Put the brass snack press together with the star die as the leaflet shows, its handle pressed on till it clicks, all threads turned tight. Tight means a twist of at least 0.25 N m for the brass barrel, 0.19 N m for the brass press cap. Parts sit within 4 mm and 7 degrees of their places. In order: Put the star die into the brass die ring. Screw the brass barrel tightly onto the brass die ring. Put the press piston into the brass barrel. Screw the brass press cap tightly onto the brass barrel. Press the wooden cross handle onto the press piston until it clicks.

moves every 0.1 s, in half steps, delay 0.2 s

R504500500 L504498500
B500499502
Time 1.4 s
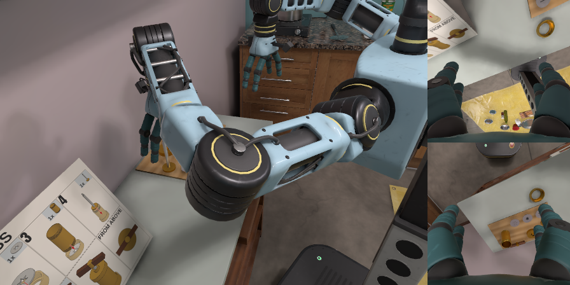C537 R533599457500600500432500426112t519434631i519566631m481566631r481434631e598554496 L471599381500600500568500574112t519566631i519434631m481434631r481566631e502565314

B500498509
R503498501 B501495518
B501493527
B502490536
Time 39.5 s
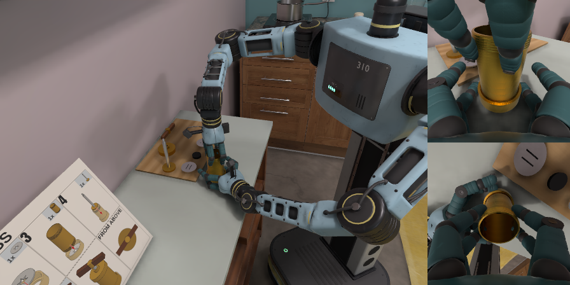C537 R492655431501600500483500598033t520476629i519526630m481528631r481472631e510587504 L492669430448518584585500553095t519555631i519444631m481462634r481540633e571622340

Rt498529487i501452469m501449468r501550468
Ri501452469m501449468r501550468
Ri501452468m501449467r501550467
Rt499516495i501472489m501470489r501530489
Rt501500500i500501500m500501500r500501500
R504498499500498500500t500498500i500502500m500502500r500498500
R504498501500496500500t500497500i500504500m500504500r500496500
R504498501500488500500t499493500i500506500m500506500r500494500
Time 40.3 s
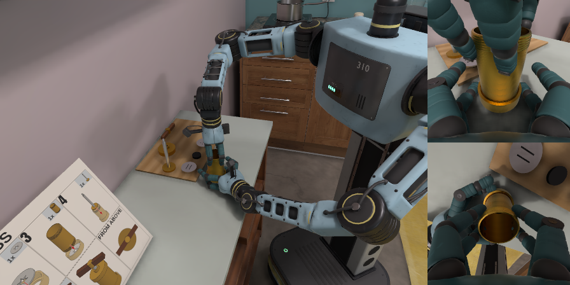C537 R492655431501600500486500599037t521475630i519528631m481530631r481471631e510587504 L492669430448518584585500553095t519555631i519444631m481462634r481540633e571622340

R504498499500476500500t499492501i500507500m500506500r500494500
R502498500500450500500t498492501m500503500r500497500
R502498500500416500500t499496501i500502500
R502498500500388500500t499499500m500499500e497490497
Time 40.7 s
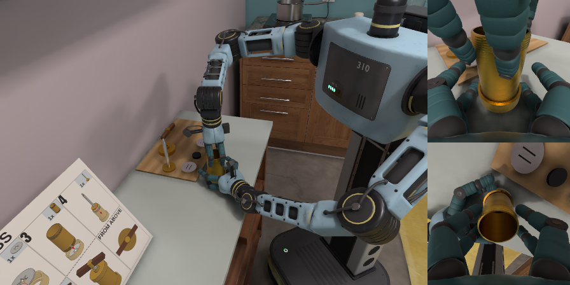C537 R492655431501600500477500597051t520467630i519534631m481536631r481465631e510587504 L492669430448518584585500553095t519555631i519444631m481462634r481540633e571622340

R502498500500368500500t500501500
R501498498498360500500
R501500498500356500500
R502500500500354500500e498490499
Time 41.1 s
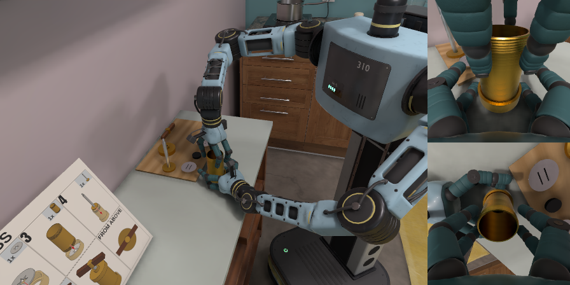C537 R492654431501600501424500565055t519465631i519535631m481535631r481464631e510586504 L492669430448518584585500553095t519555631i519444631m481462634r481540633e571622340

R502498500500354500500
R502498500500354500500
R504498499500354500500
R504498499500354500500
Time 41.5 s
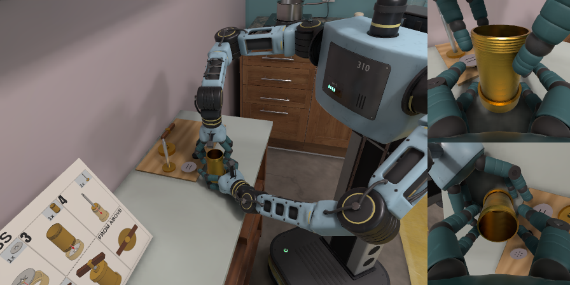C537 R492655431500600501401500486054t519465631i519535631m481535631r481464631e510585504 L492669430448518584585500553095t519555631i519444631m481462634r481540633e571622340

R502498500500354500500e497490497
R502500500500354500500
R502500500500354500500
R502498500500354500500
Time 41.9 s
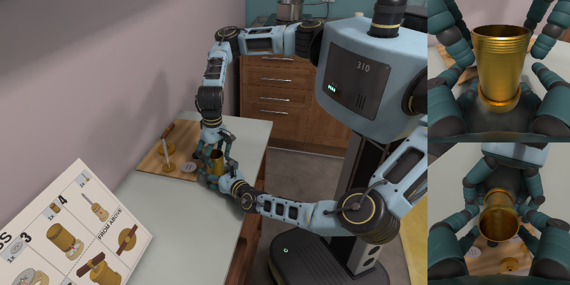C537 R492655431499600500444500417054t519465631i519535631m481535631r481464631e510584504 L492669430448518584585500553095t519555631i519444631m481462634r481540633e571622340

R502498500500356500500e500494498
R502498500500356500500
R502500500500354500500
R504500499500354502500e496490493
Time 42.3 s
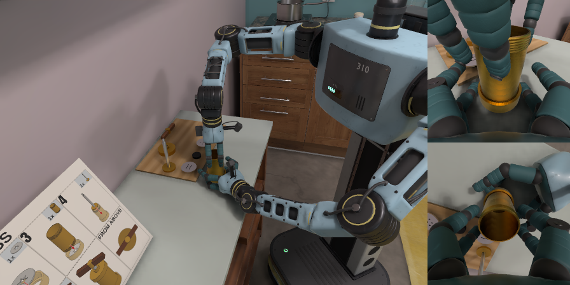C537 R492654431500600499525499403054t519465631i519535631m481535631r481464631e510583504 L492669430448518584585500553095t519555631i519444631m481462634r481540633e571622340

R503498497500354502500
R501498498500358502500
R502498500500362500500
R502498500500382500500
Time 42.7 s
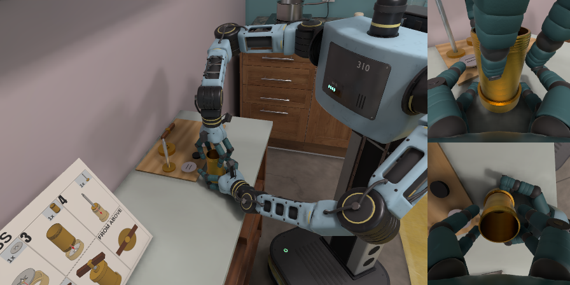C537 R492655431500600499589500454054t519465631i519535631m481535631r481464631e509581504 L492669430448518584585500553095t519555631i519444631m481462634r481540633e571622340

R502498500500410500500
R502498500500442502500
hold
R504500499500488500500
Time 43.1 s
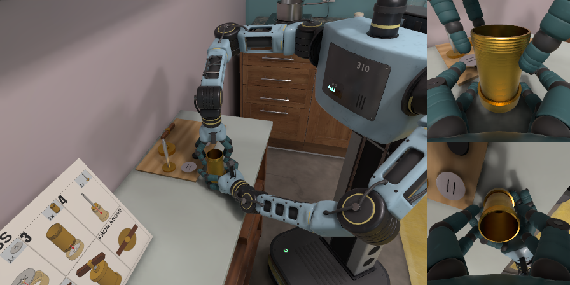C537 R492655431501600499599500517054t519465631i519535631m481535631r481464631e509582503 L492669430448518584585500553095t519555631i519444631m481462634r481540633e571622340

hold
hold
R502498500
Rt500506500i500494500m500494500r500506500
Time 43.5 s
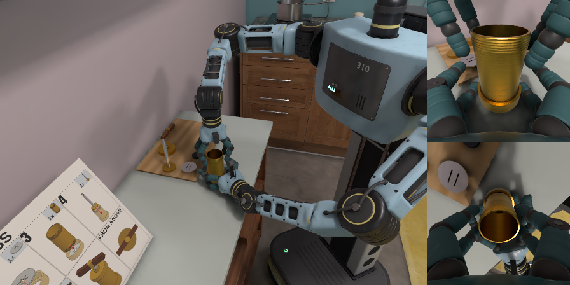C537 R492655431501600499597500526054t519465631i519535631m481535631r481464631e509582503 L492669430448518584585500553095t519555631i519444631m481462634r481540633e571622340

Rt500503500i500495500m500495500r500505500
Rt500515497i500476495m500476495r500524495
R502498500500502502500t500504500i500495500m500495500r500505500
R502498500500506502500t500500501i500499500m500498500r500502500
R502498500500518500500t500514497i500477493m500476493r500525493
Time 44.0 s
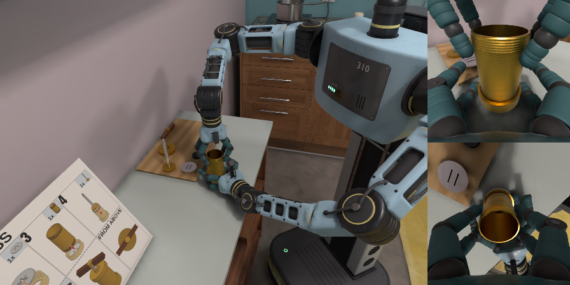C537 R492655431501600499597500526040t519472630i519528630m481528631r481471631e509582503 L492669430448518584585500553095t519555631i519444631m481462634r481540633e571622340

R502500500500534500500t500529489i500457479m500456478r500544478e500498498
R502500500500566500500t500536482i500449467m500448466r500552466
R502498500500598500500t499534483
R502498500500622500500t499533484r500550467e500502500
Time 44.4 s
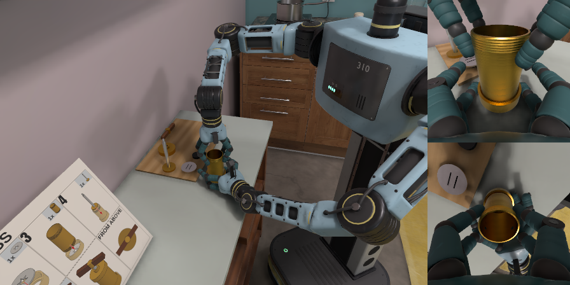C537 R492655431500600499600500508036t520474630i519527631m481527631r481473631e510582503 L492669430448518584585500553095t519555631i519444631m481462634r481540633e571621340

R502498500500636500500m500450467
R502498500500642500500
R502498500502646500500e500504498
R502498500502646500500
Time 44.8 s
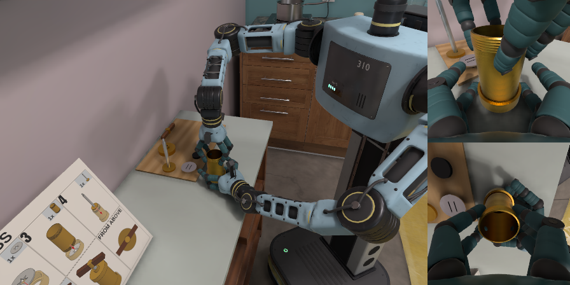C537 R492655431500600499585499447036t520475630i519527630m481527631r481473631e510582504 L492669430448518584585500553095t519555631i519444631m481462634r481540633e571621340

R502498500502646500500
R502498500500646500500e500504498
R502498500500646500500
R502498500500646500500
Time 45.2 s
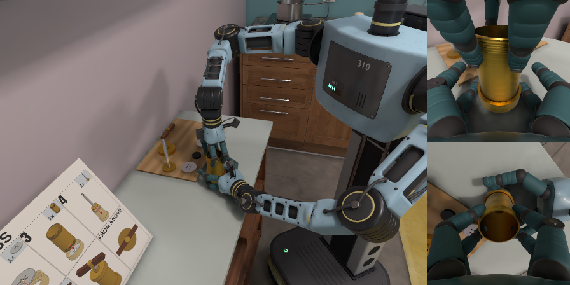C537 R492655431500600500517500401036t520475630i519527630m481527631r481473631e510583504 L492669430448518584585500553095t519555631i519444631m481462634r481540633e571621341

R502498500502646500500e497502497
R502498500502646500500
R502498500500646500500
R502498500500646500500
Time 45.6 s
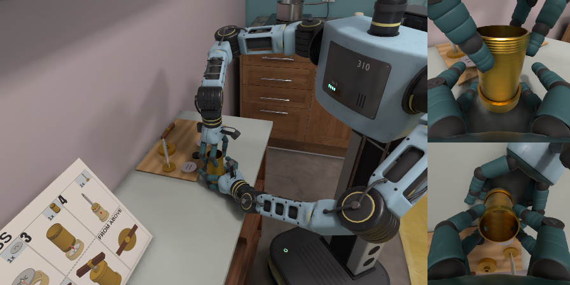C537 R492655431500600500437500422036t520475630i519527630m481527631r481473631e510584503 L492669430448518584585500553095t519555631i519444631m481462634r481540633e571622340

R502498500500646500500
R502498500500646500500e499502496
R502498500500646500500
R502498500500646500500
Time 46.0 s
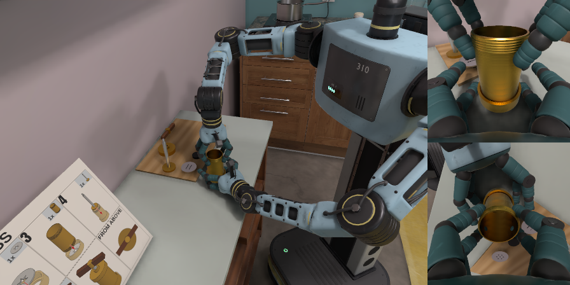C537 R492655431500600500400500506036t520475630i519527630m481527631r481473631e510586504 L492669430448518584585500553095t519555631i519444631m481462634r481540633e571622340

R502498500500646500500
R502498500500642500500
R502498500500632500500e502506500
R502498500500604500500
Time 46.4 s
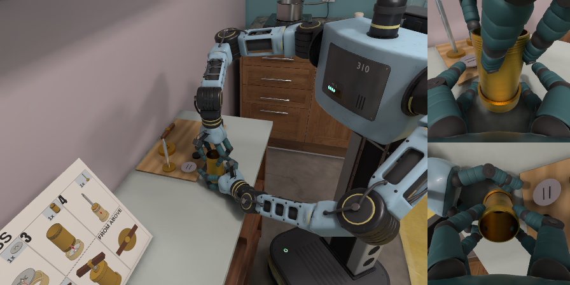C537 R492655431501600500430500571036t520475630i519527630m481527631r481473631e510587504 L492669430448518584585500552095t519555631i519444631m481462634r481540633e571622340

R502498500500574500500
R502498500500542502500
hold
hold
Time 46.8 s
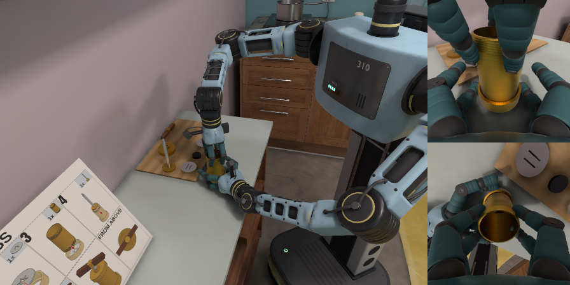C537 R492655431501600500481500598036t520475630i519527630m481527631r481473631e510587504 L492669430448518584585500552095t519555631i519444631m481462634r481540633e571621340

hold
R502498500500500500500
hold
Rt499518494i501471488m501470488r501529488
Rt500499500i500500501m500499500r500499500
Rt500498500i500502500m500502500r500498500
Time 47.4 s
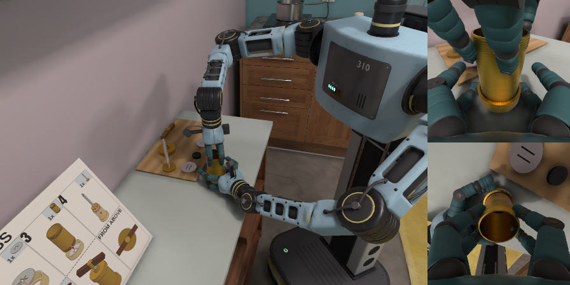C537 R492655431501600500486500599038t520473630i519527631m481528631r481472631e510587504 L492669430448518584585500552095t519555631i519444631m481462634r481540633e571621340

R502498500500498500500t500497500i500504500m500504500r500497500
R502498500500490500500t500494501i500506500m500506500r500495500
R502498500500476500500t499493501i500507500m500506500r500494500
R504498501500450500500t499495501i500504500m500504500
R504498501500418500500r500498500
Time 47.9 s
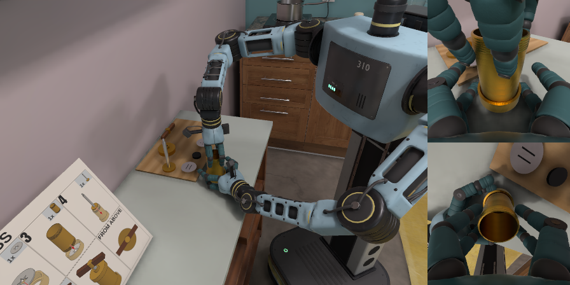C537 R492655431501600500481500598050t520467631i519533631m481533631r481467631e510587504 L492669430448518584585500552095t519555631i519444631m481462634r481540633e571621340

R504498499500388500500t499500500e498492500
R502498500500370500500
R501498498500360500500
R502498500500356500500e497492497
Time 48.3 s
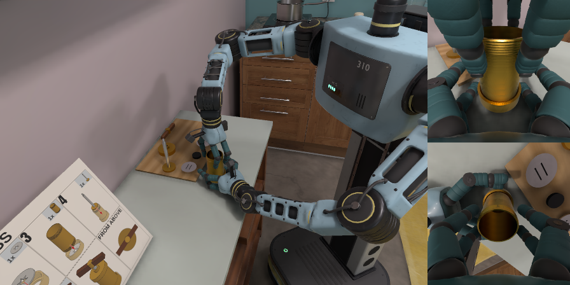C537 R492655431500600501431500573054t519465631i519535631m481535631r481465631e510586504 L492669430448518584585500553095t519555631i519444631m481462634r481540633e571622340

R504498499500354500500
R502498500500354500500
R502498500500354500500e497488497
R502500500500354500500
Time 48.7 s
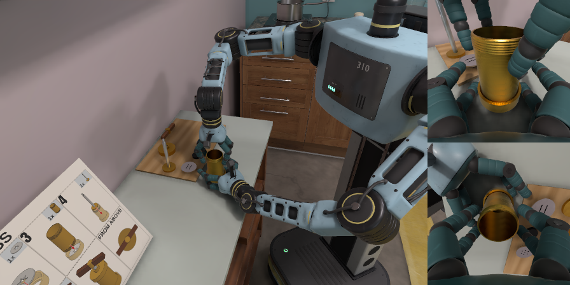C537 R492655431500600501400500498054t518465631i519535631m481535631r481465631e510585504 L492669430448518584585500553095t519555631i519444631m481462634r481540633e571622340

R504498499500354500500
R504498499500356500500
R504498499500356500500
R502500500500354500500e497490495
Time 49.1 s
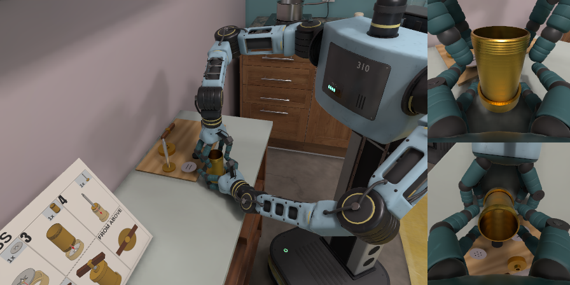C537 R492655431499600500443500418054t518465631i519535631m481535631r481465631e510584504 L492669430448518584585500553095t519555631i519444631m481462634r481540633e571622340

R502500500500354500500
R502498500500354500500
R502498500500354500500
R502498500500354500500
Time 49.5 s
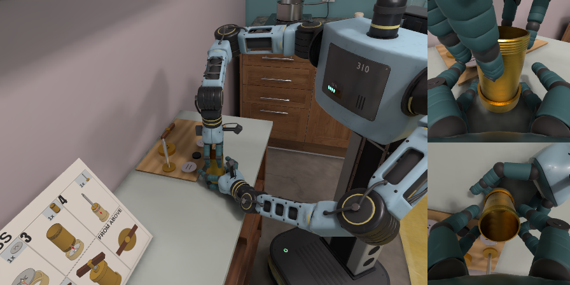C537 R492655431500600499514499401054t518465631i519535631m481535631r481465631e510583504 L492669430448518584585500552095t519555631i519444631m481462634r481540633e571622340

R502498500500354502500e499492496
R503498497500356502500 Le499498506
R503498497500358502500
R504500499500362502500e496492493
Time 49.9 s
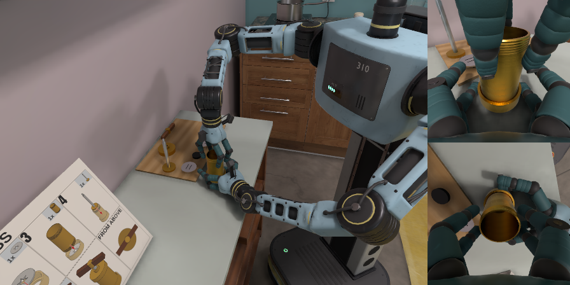C537 R492655431500600499583499444054t518465631i519535631m481535631r481465631e510582504 L492669430448518584585500552095t519555631i519444631m481462634r481540633e571621340

R502498500500382500500
R502498500500410500500
R502498500500444500500
R502498500500470502500
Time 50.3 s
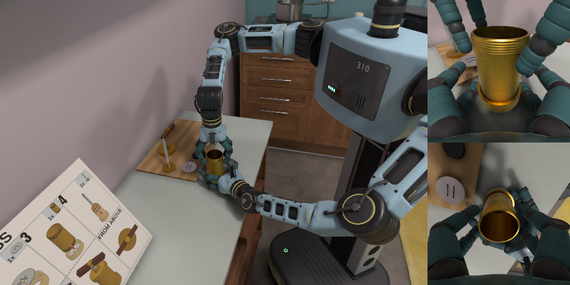C537 R492655431501600499599500512054t518465631i519535631m481535631r481465631e509581503 L492669430448518584585500553095t519555631i519444631m481462634r481540633e571622340

hold
hold
hold
hold
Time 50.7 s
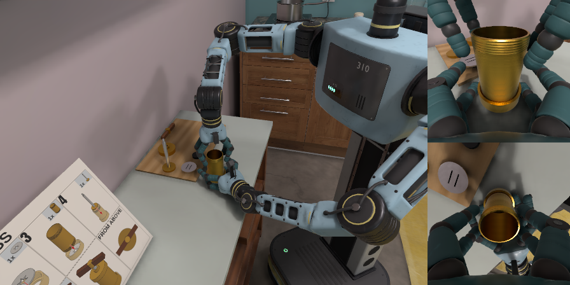C537 R492655431500600499597500525054t518465631i519535631m481535631r481465631e509581503 L492669430448518584585500553095t519555631i519444631m481462634r481540633e571622340

Rt500510500i500490500m500489500r500511500
R503498497500502500500t500510499i500485498m500485498r500515498
Rt500503500i500496500m500496500r500504500
R503498497500506500500t500506499i500492498m500491498r500509498
R501498498500516500500t500521493i500470489m500469489r500530489
R501498498500534500500t500533485i500453474m500453474r500547474
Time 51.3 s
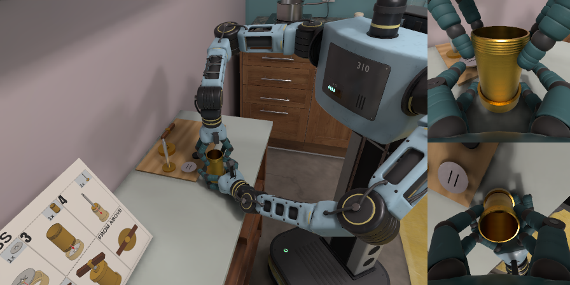C537 R492655431500600499597500524042t519471631i519529631m481530631r481471631e509581503 L492669430448518584585500553095t519555631i519444631m481462634r481540633e571622340

R501498498500566500500t500535483i500449468m500449468r500550468
R503498497500598500500
R504498499500622500500
R502498500500636500500e500502498
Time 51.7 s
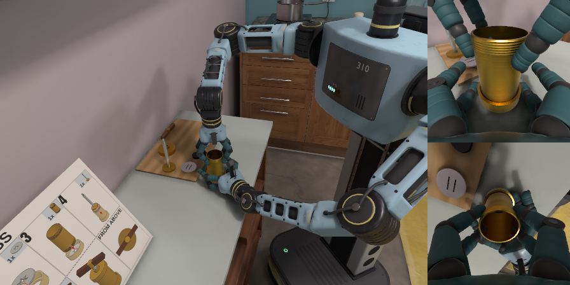C537 R492655431500600499600500500036t520475630i519527631m481527631r481474630e509582503 L492669430448518584585500553095t519555631i519444631m481462634r481540633e571622340

R502498500500642500500
R501498498500644500500
R503498497502646500500
R501498498502646500500e500506498
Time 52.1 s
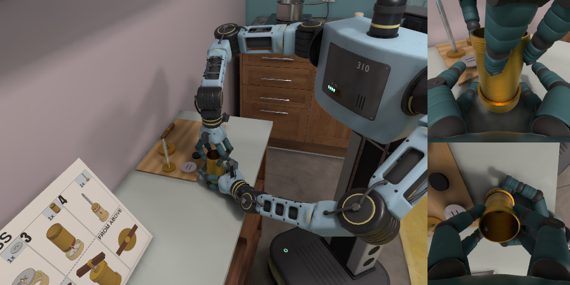C537 R492655431500600499571500430036t520475630i519527631m481527631r481474630e510582504 L492669430448518584585500553095t519555631i519444631m481462634r481540633e571622340

R502498500500646500500
R502498500500646500500
R502500500500646500500e500506498
R502502500500646500500
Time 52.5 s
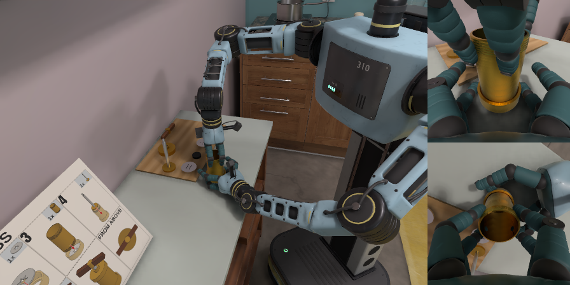C537 R492655431500600500495500400036t520475630i519527631m481527631r481474630e510584503 L492669430448518584585500553095t519555631i519444631m481462634r481539633e571622340

R502504500500646500500
R502504500500646500500e499506496
R502506500500646500500
R502506500500644500500
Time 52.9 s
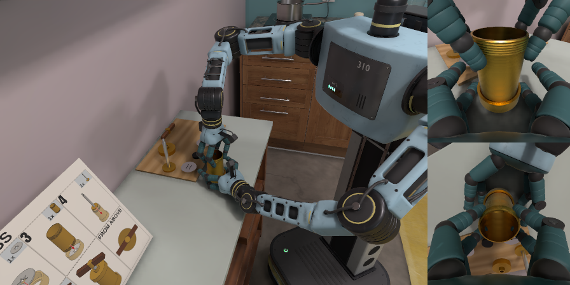C537 R492655431500600500416500446036t520475630i519527631m481527631r481474630e510585503 L492669430448518584585500553095t519555631i519444631m481462634r481539633e571622340

R500506500500638500500
R500506500500628500500e500506498
R500506500500612500500
R500506500500596500500
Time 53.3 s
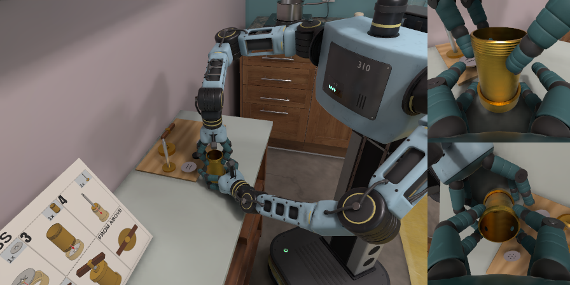C537 R492655431500600501401500514036t520475630i519527631m481527631r481474630e510586503 L492669430448518584585500553095t519555631i519444631m481462634r481539633e571622340

R500506500500586500500
R500506500498580500500
R500506502498570500500
R502506501500556500500
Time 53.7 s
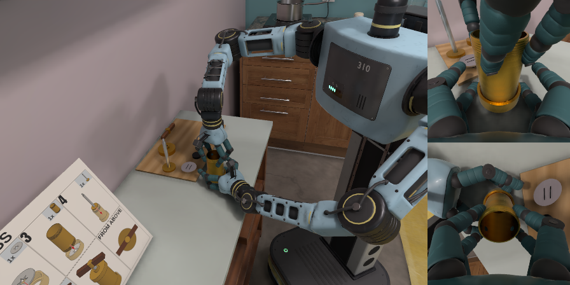C537 R492655430500600501424499565036t520475630i519527631m481527631r481474630e510587503 L492669430448518584585500552095t519555631i519444631m481461634r481539633e571622340

R502506501500536498500
Ri501450467m501450467r501549468
Ri501450467m501450467r501549468 L501500498
R502506501500504500500t498533485i501451468m501450468r501549469
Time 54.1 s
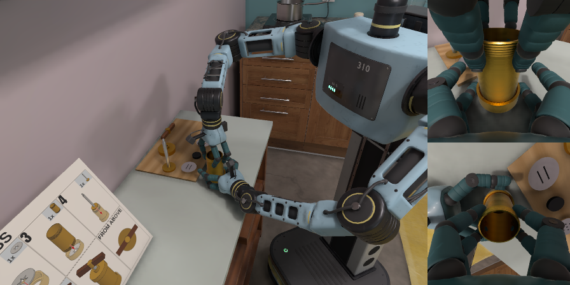C537 R492655430501600500447500584036t520475630i519527630m481527631r481474630e510588503 L492668431449517584585500552095t519555631i519444631m481461634r481538633e571622340

Ri501451468m501450468r501549469
Ri501451468m501450468r501549469
Ri501451468m501450468r501549468
R502504501t499518494i501471489m501471489r501529489
R502500501t501500500i500499500m500499500r500499500
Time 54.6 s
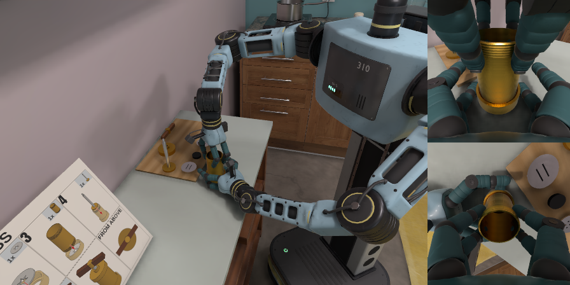C537 R492655430501600501448500585038t519474630i519527631m481528631r481473631e510588503 L492669431449517584585500552095t519555631i519444631m481461634r481538633e571622340

Rt500498500i500502500m500502500r500498500
Rt500497500i500504500m500504500r500497500
R502500501t499494500i500506500m500506500r500494500
Rt499493501i500507500m500506500r500494500
Rt499493501i500504500m500504500r500494500
Rt500497500m500501500r500498500
